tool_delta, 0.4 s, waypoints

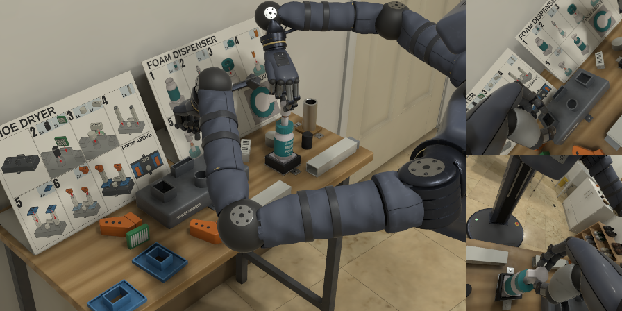R 134 933 1565, -1 100 0, 31 0 -95, 21, tips 15 29 124, 24 65 125, 7 65 125, -11 43 56, -22 42 51. L -73 894 1338, 0 100 0, 46 0 -89, 13, tips 15 -27 124, 15 -66 126, 7 -43 74, -10 -40 66, -22 -39 60. Camera 1128, 0 57 82, 100 0 0

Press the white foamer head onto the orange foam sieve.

R500500510500499500485t501519494i498492497m500490496r500500500l501500500 L500500500500500500499t500500500i500500500m500500500r500500500l500500500
